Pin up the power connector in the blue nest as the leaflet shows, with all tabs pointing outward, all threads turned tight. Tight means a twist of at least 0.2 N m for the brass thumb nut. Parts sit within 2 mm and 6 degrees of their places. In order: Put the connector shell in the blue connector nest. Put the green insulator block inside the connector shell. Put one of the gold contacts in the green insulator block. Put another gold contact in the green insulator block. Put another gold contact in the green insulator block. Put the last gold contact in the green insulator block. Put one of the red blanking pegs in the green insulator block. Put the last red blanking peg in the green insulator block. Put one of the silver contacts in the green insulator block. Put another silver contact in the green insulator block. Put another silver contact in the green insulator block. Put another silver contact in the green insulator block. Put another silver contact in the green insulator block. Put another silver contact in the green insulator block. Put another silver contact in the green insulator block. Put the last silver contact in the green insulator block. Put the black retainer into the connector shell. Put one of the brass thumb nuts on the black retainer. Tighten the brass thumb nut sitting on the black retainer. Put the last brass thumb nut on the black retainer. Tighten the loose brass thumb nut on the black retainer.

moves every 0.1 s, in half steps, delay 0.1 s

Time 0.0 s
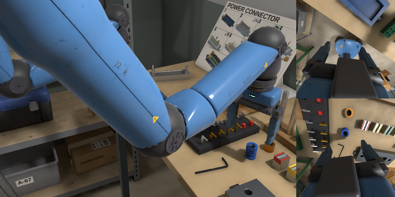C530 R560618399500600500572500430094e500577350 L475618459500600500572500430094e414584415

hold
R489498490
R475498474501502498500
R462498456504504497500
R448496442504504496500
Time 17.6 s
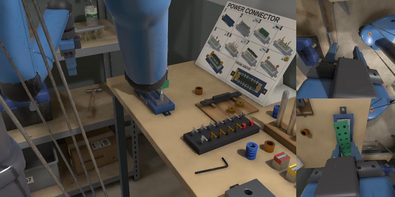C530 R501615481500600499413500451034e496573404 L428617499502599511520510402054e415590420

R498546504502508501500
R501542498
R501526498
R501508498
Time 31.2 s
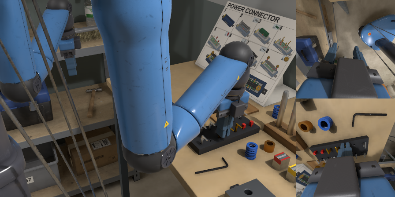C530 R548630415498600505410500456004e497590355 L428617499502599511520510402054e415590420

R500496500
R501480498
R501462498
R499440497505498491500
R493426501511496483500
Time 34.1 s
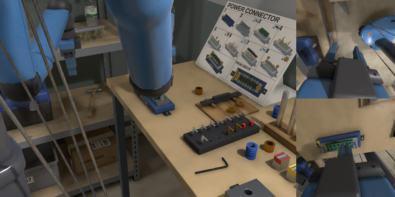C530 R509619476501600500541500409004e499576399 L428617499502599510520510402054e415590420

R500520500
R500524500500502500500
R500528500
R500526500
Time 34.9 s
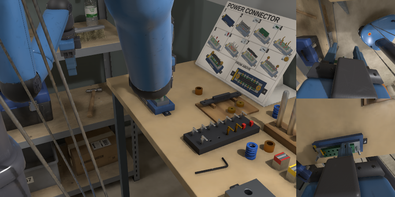C530 R509627477501600500541500409004e499577398 L428617499502599511520510402054e415590420

R498500499500500500504
hold
R500490500
R501472498
R507458490500506500500
R519456476499518502500
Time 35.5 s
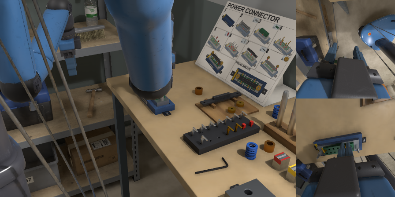C530 R509623476501600500540500408006e499577398 L428617499502599510520510402054e415590420

R535466453501534503508
R550482431499550502500
R561496419500560500500
R563500415503562499500
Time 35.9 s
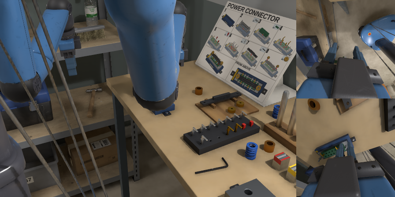C530 R518617465500600500511500401014e501580391 L428617499502599510520510402054e415590420

R561500414503560499500
R560500416505560498500
R562500417505562498500
R562500417505562498500
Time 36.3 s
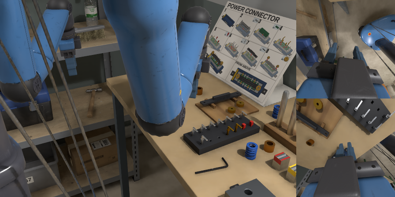C530 R533617446501600504465504407014e503586376 L428617499502599510520510402054e415590420

R562502417503560499500
R563502415503560499500
R561504419502560501500
R556508425500556504500
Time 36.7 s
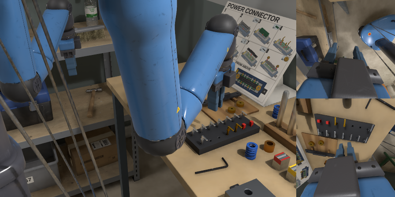C530 R547618428504600506426507433014e502589364 L428617499502599511520510402054e415590420

R544520444497544505500
R526538471497524510500
R512536490497510510500
R505518498
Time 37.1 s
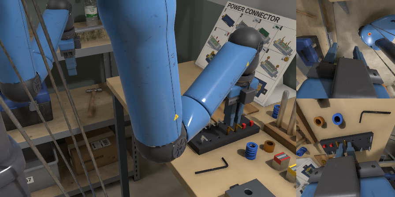C530 R555624418498600505411501455014e502589360 L428617499502599511520510402054e415590420

hold
hold
hold
R500510500500498500500
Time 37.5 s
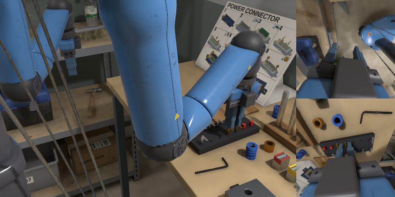C530 R555625418498600504410500456014e503589361 L428617499502599511520510402054e415590420

R501522503500496500500
R501524503
R500520500502498501492
R500510500
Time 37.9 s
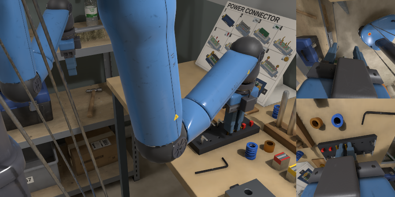C530 R555629418498600504411500454014e502589360 L428617499502599511520510402054e415590420

hold
hold
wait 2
R500498500
R498482499498500499496
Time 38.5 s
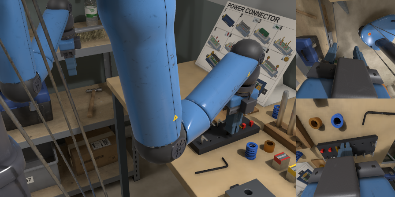C530 R555630418497600505411500454004e502589360 L428617499502599511520510402054e415590420

R499462497499500497500
R499438497505500491500
R494424499509492482509
R478432516508458479500
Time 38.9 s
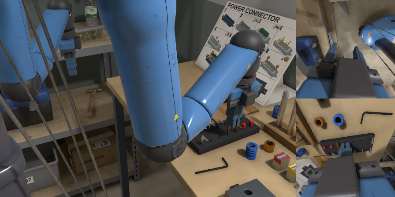C530 R555622418501600506411504454003e502589360 L428617499502599511520510402054e415590420

R462448535506424479500
R456470547500408482500
R455490553493400487500
R454500555491398491500
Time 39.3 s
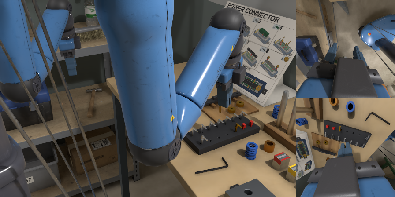C530 R548610424511598514445518418004e499590359 L428617499502599511520510402054e415590420

R454502555491396491500
R454500555492396489500
R452498554492398489500
R453498552494398490500
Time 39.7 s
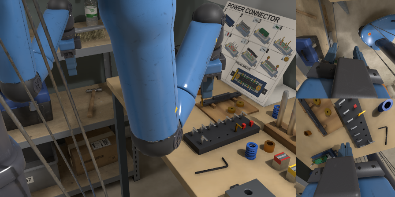C530 R538610436508599514522512403004e500589365 L428617499502599511520510402054e415590420

R455498553494398490500
R454500555494396490500
R454500555492396489500
R454500555492396489500
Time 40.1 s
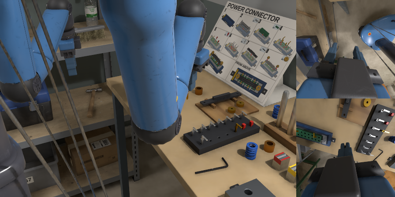C530 R527610448504599514585503447004e501587372 L428617499502599511520510402054e415590420

R454498555494398490500
R454498555493398492500
R452498554492396494500
R454500555491396495500
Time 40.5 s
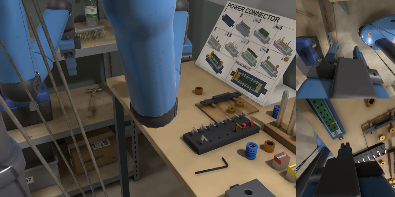C530 R517610460503599510597495523004e500584383 L428617499502599511520510402054e415590420

R454500555491396495500
R453498557490396497500
R453498557489396499500
R454498555494396499500
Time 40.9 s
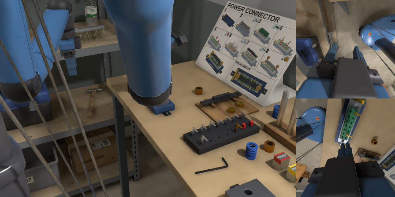C530 R506610473500600503551497586004e498578396 L428617499502599511520510402054e415590420

R455500553500398500500
R459510544502410501500
R467520535503428499500
R482532522503458499500
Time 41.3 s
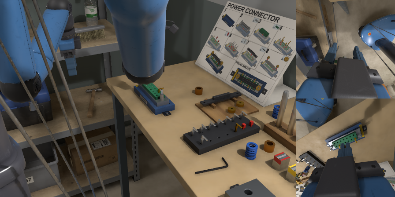C530 R496611484500600499477501597004e494571407 L428617499502599511520510402054e415590420

R494538508502484501500
R500524500
R501508498500500500500
hold
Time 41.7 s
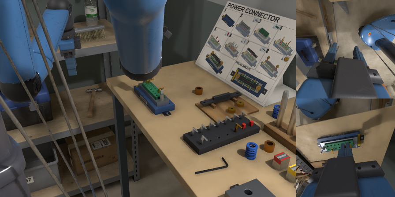C530 R493618487500600500459500591004e493570408 L428617499502599511520510402054e415590420

R500498500
hold
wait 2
R502498501
hold
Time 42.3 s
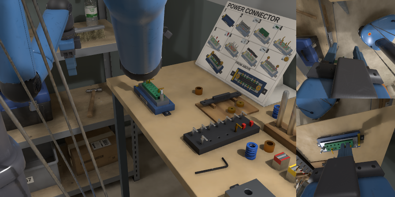C530 R494618487500600500459500591004e493570408 L428617499502599511520510402054e415590420

hold
hold
R498506499501500498500
R496512498502500496500
R499516497
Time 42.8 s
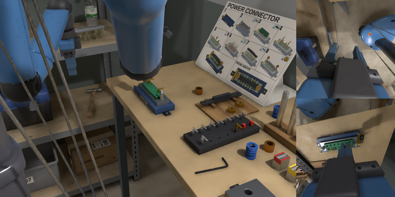C530 R494618487500600500459500591004e493570408 L428617499502599511520510402054e415590420

R501516498
R500522500
R500526500
R500528500
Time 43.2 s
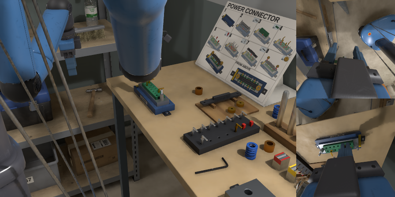C530 R493622487501600501459500591004e493571407 L428617499502599511520510402054e415590420

R500526500
R500516500
hold
hold
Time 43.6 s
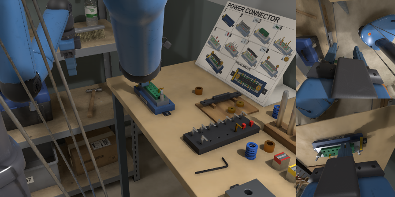C530 R493627487501600501459500591004e493571407 L428617499502599511520510402054e415590420

R501502498500502500510
R501502498500502500504
R500492500
R500474500
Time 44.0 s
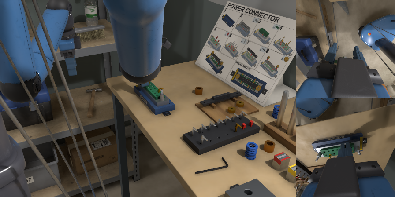C530 R494627487502600501460500591004e493571406 L428617499502599511520510402054e415590420

R506456492499512502500
R517452480498538504500
R532464467499566502508
R545482456499588502500
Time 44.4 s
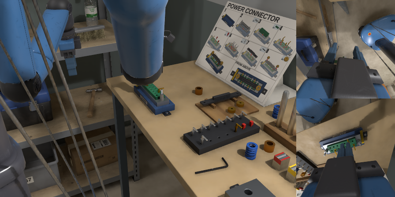C530 R496618484500600500479500598006e494572405 L428617499502599510520510402054e415590420

R551496448499600502500
R551500448499602502500
R551500448498602499500
R551500448498604499500
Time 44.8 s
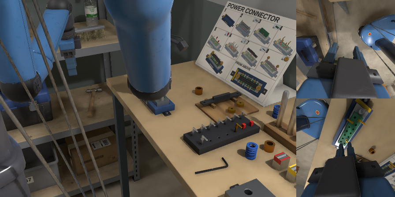C530 R508617473500600500551500586014e498577397 L428617499502599511520510402054e415590420

R550500449500604500500
R550500449500604500500
R551500448499604502500
R551500448500602500500
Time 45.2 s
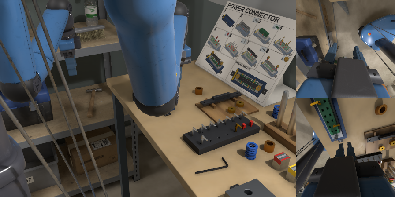C530 R519617462500600501597500522014e501582388 L428617499502599510520510402054e415590420

R550500449502602501500
R550500449504604500500
R551500448503604499500
R551500448502604501500
